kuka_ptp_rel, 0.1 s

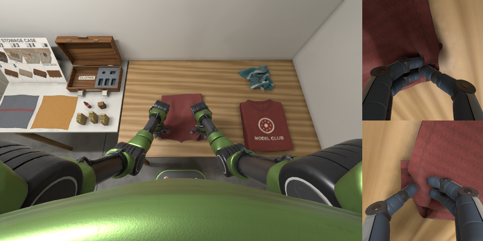R joints -18 10 56 -7 -105 -11, 405 -128 24, 2 1 -100, 87 49 2, 17, tips 0 -18 146, 12 16 147, -12 17 147. L joints -17 11 56 -9 -104 -13, 414 135 24, 2 -1 -100, -86 51 -3, 0, tips 0 5 139, 12 -7 143, -12 -8 143. Torso joints 841. Base. Head 0 68. Camera 90 0 1021, 37 0 -93, 0 -100 0

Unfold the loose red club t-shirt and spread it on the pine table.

R: PTP_REL {A1 0.04, A2 0.11, A3 -0.17, A4 -0.02, A5 0.06, A6 -0.03}
R: GRIP(8.2)
R: SET_thumb({thumb_x 0.0, thumb_y 1.3, thumb_z 0.1})
R: SET_index({index_x 0.0, index_y -1.5, index_z 0.0})
R: SET_middle({middle_x 0.0, middle_y -1.4, middle_z 0.0})
L: PTP_REL {A1 -0.15, A2 0.21, A3 -0.41, A4 0.10, A5 0.18, A6 0.17}
L: SET_thumb({thumb_x 0.0, thumb_y -1.0, thumb_z 0.3})
L: SET_index({index_x 0.0, index_y 1.0, index_z -0.9})
